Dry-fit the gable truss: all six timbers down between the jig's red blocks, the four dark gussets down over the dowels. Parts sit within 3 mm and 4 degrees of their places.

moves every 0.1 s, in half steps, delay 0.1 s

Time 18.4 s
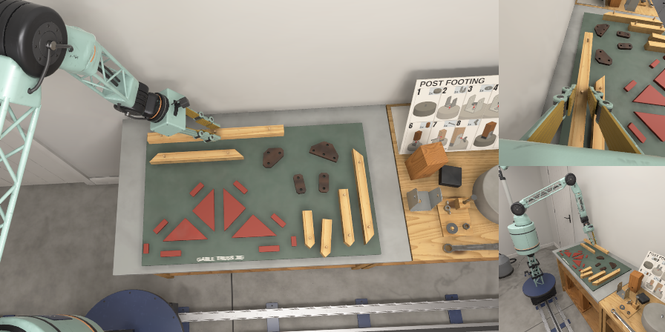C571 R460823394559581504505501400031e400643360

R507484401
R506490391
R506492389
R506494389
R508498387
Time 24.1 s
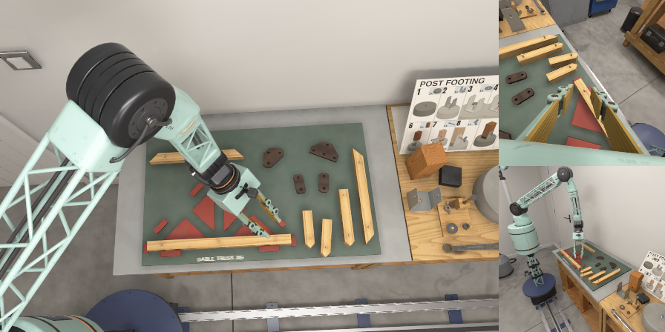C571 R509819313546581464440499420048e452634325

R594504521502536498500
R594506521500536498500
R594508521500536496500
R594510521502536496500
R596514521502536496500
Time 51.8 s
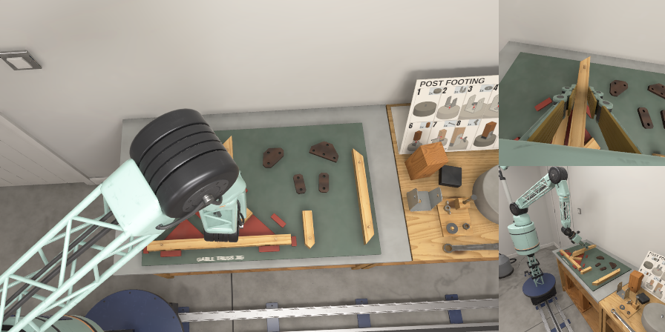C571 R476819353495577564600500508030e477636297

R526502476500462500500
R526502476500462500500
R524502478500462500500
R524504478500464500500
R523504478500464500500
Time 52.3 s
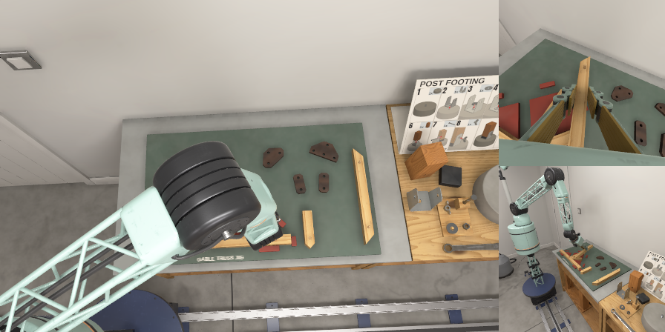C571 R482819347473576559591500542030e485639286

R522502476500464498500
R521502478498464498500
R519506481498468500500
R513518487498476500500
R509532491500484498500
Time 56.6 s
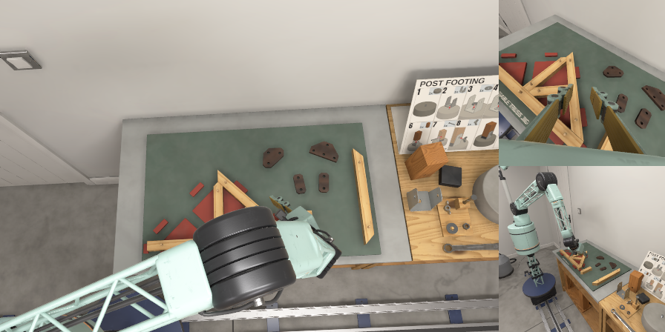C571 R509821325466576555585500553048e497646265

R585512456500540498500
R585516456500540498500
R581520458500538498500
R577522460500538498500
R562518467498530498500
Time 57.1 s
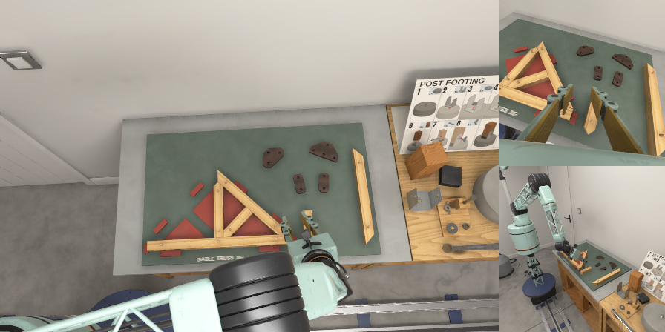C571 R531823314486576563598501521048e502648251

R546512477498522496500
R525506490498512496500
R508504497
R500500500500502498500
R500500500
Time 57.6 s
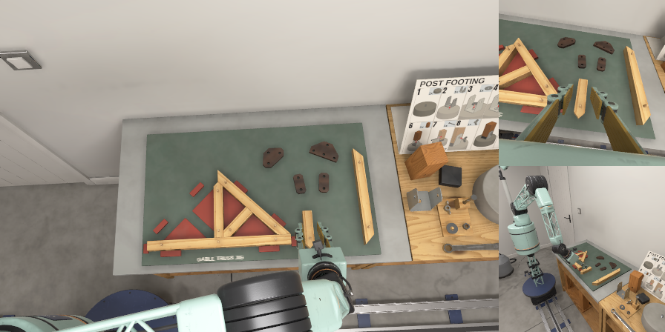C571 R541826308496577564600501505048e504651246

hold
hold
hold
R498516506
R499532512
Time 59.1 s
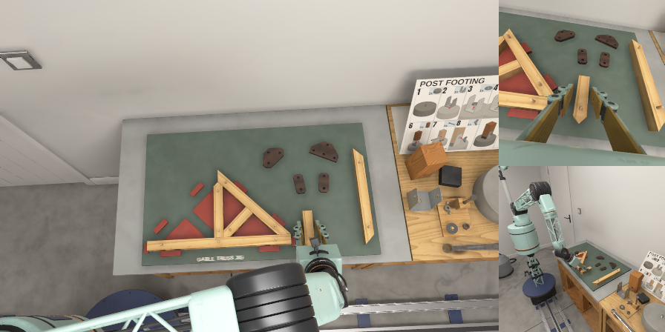C571 R540837312497576564600500505043e507660250

hold
hold
hold
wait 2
R500472502
R498444500
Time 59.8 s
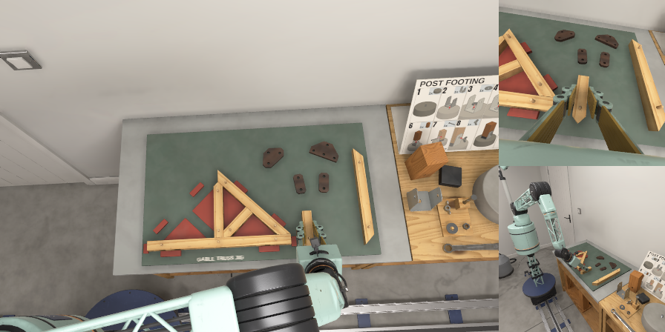C571 R540837312497576564600500505030e507660249

R484426499498496500500
R464430503498490500500
R436448505500484502500
R410464504500476502500
R394482506502472502500
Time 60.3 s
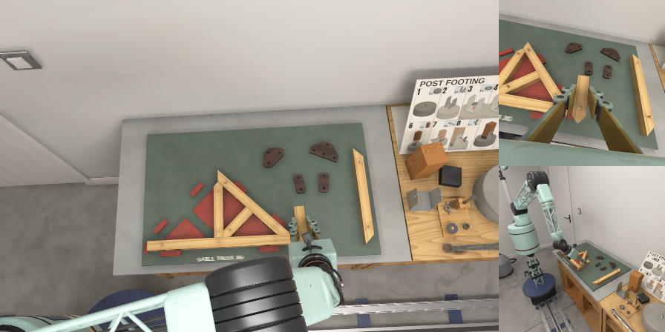C571 R531821312494577563599498511030e501644250

R386488506500470504500
R384490506500468506500
R382492506500468506500
R382496506500468504500
R380498507500468504500
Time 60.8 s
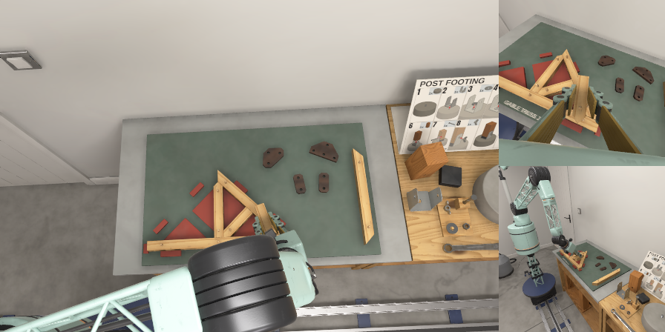C571 R502818314479577560594498535030e496637256

R380502507498468504500
R382504506498468504500
R382506506500468504500
R382508506500468504500
R382510506500468504500
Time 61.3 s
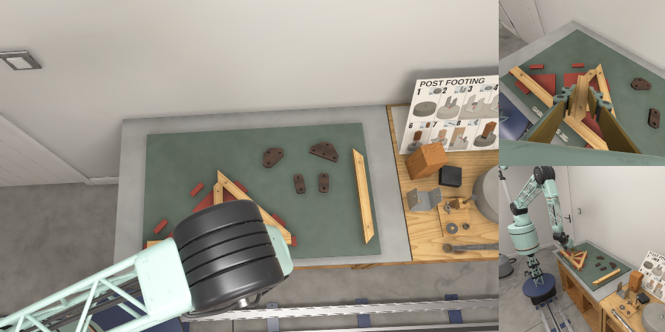C571 R472818316464577552581498558030e492635266

R390512506498470504500
R412522502498476504500
R436534503500484502500
R466544500500490502500
R486542499
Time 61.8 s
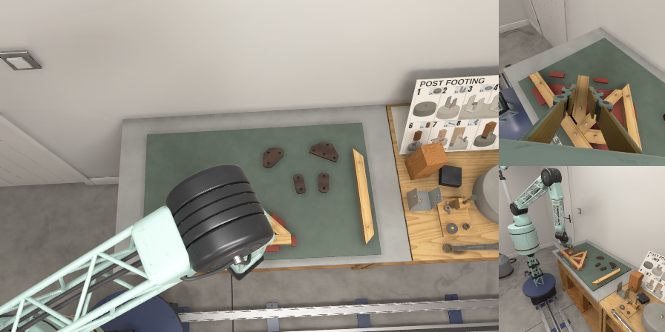C571 R450824317454577544568499573030e489639279

R498526500
hold
hold
hold
hold
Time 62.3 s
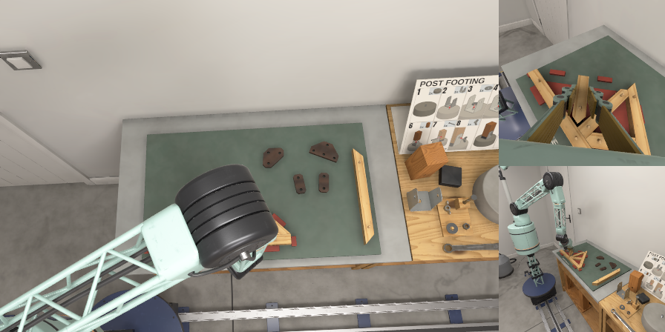C571 R449829317453577543567500574030e490645281

hold
hold
R504514498
R506528496
R508530493502500502500
R506520494
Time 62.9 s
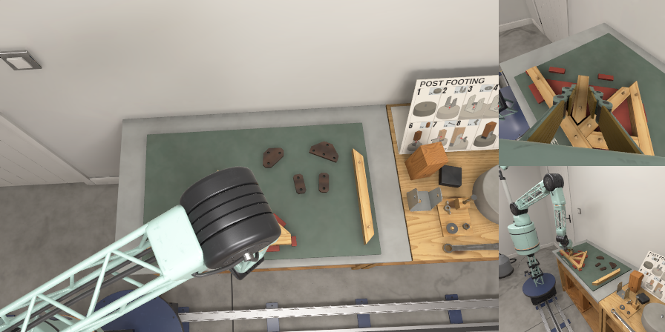C571 R450832317452577543567500574030e492648281

R506514496
R502514500
R500516500
R500516498
R500512500
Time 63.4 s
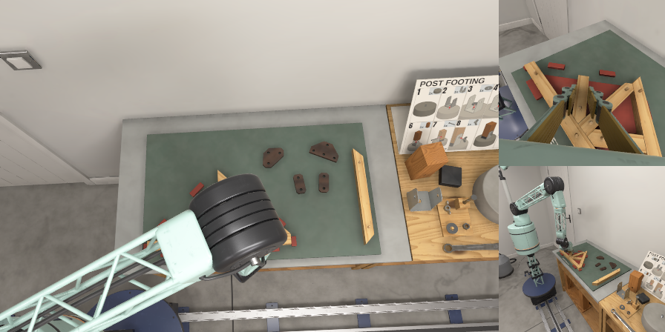C571 R451836316452576544567500574030e494653280

R500504500
hold
hold
R500500500500500500517
hold
hold
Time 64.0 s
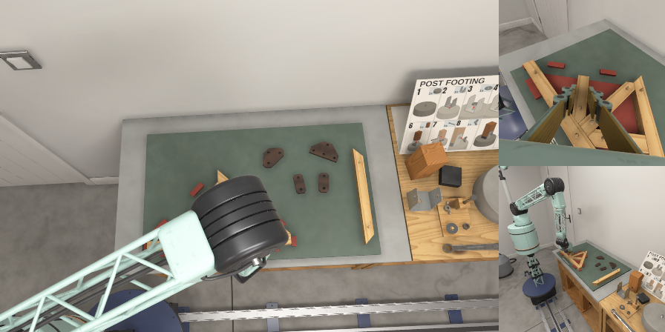C571 R451837316452576544567500574031e495655280

hold
hold
hold
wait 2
R506476494
R511448489500502500500
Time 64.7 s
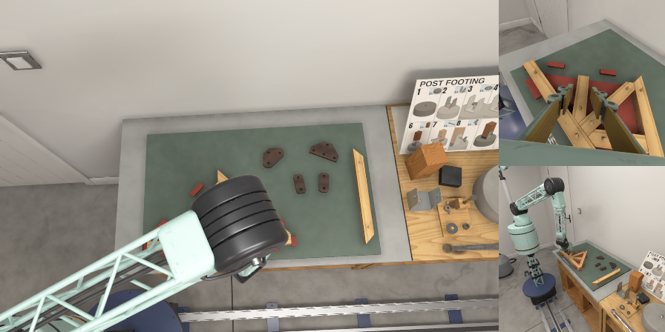C571 R451837316452576544567500574047e495655280

R513430491498506498500
R508434499498510500500
R495452514498518500500
R486468527500526500500
R477480540498534500500
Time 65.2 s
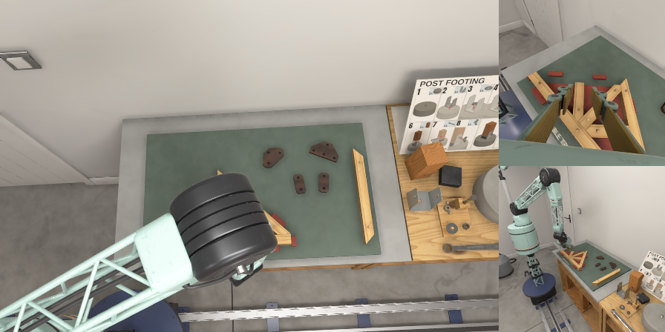C571 R452822316458577548575500566047e490639277

R473486544498538500500
R471490544498538498500
R471492544498540498500
R473496544498540498500
R473498546498540498500
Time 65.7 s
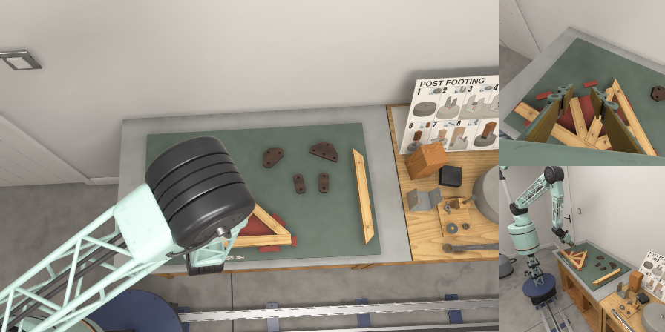C571 R445819327477579556593501537047e482635288

R473502546498538498500
R473502542498536498500
R478502534500530498500
R486502525500522498500
R493502513500512498500
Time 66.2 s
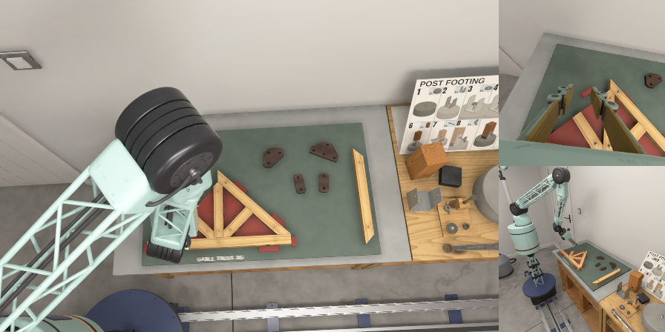C571 R439819338495581558600501508047e470637307

hold
hold
hold
B500498500
B500494500
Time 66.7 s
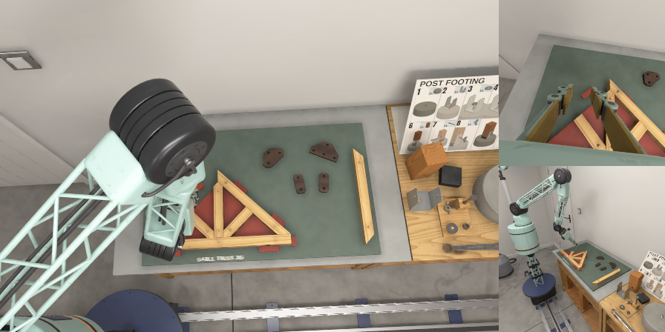C571 R438819339498581558600500504047e467638312

B500487500
B500480500
B500473501
B500466501
B499460501
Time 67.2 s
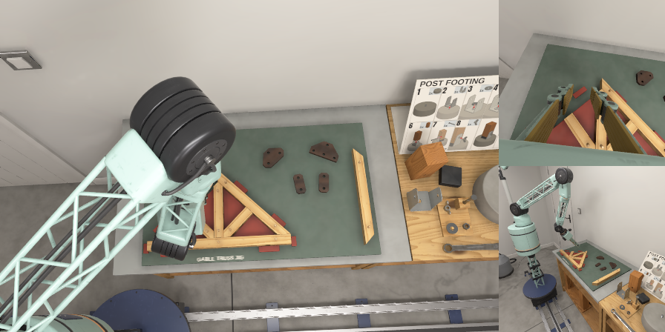C571 R448819339498581559600500504047e475638312

B499455500
B500449500
B499444500
B499440501
B499437501
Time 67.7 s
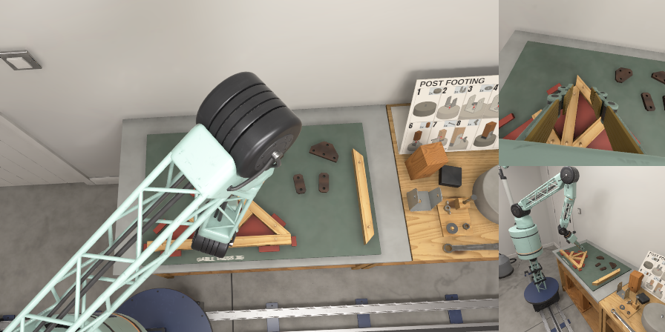C571 R473819340498581558600500505047e499638313

B499434501
B499431501
B499429501
B499429501
B499428501
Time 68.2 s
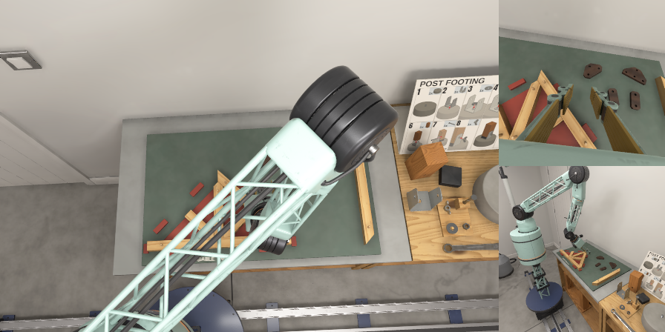C571 R508819342497581558600500505047e533638315

B498428501
B498429501
B499431501
B499434501
B499437501
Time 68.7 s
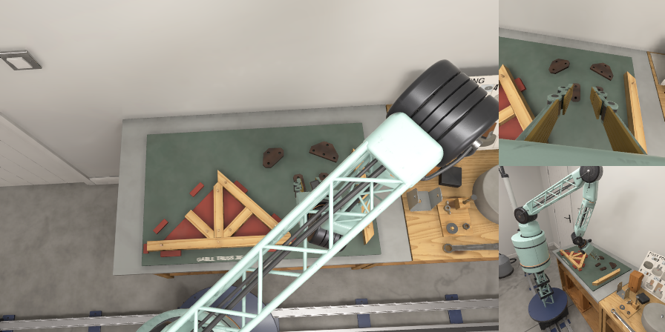C571 R544819344497581559600500506047e570638317

B499441500
B498445500
B498450501
B499455501
B500461501
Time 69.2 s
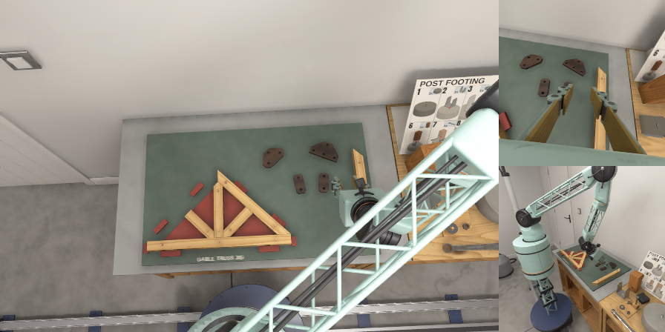C571 R573819345496581559600500506047e600638318

B500467500
B499474500
B499481500
B500487500
hold
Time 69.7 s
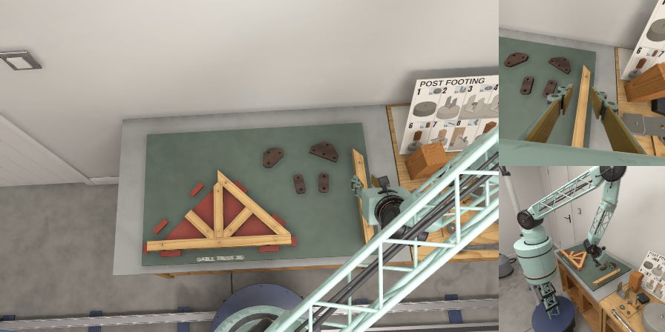C571 R587819346496581559600500506047e615638319

hold
hold
hold
hold
hold
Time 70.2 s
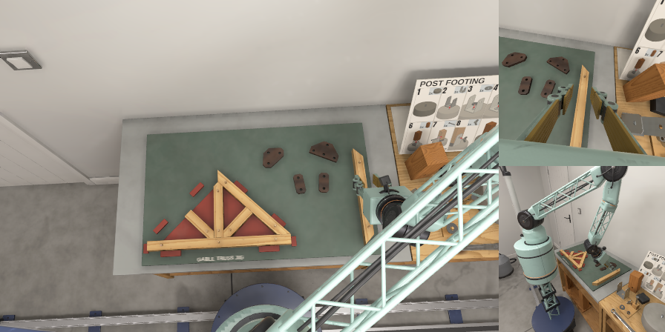C571 R587819346497581558600500506047e617638320

R504520498
R506540496500502500500
R506554498
R504552504502502500500
R503548508
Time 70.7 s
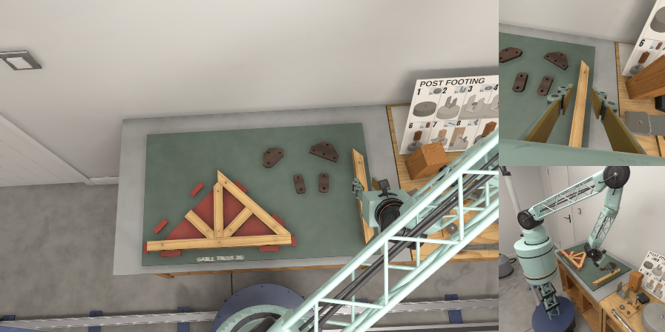C571 R588827346497581559600500505047e620646321

R499542508
R499534510
R499528508
R500516506
R500506502
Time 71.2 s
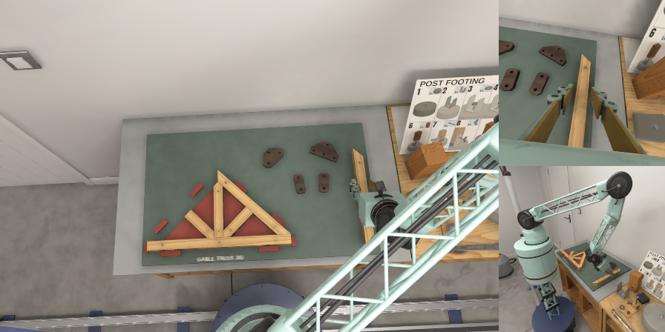C571 R588837348497581559600500505047e622658325

hold
R500500500498500500470
hold
R500500500500500500500
hold
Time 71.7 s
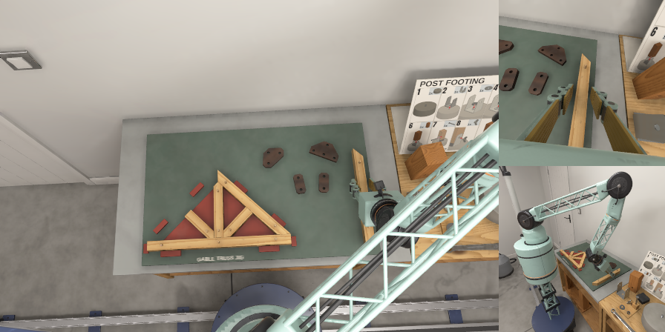C571 R588837348497581559600500505043e621658326

hold
hold
hold
hold
R500472500
R498444500
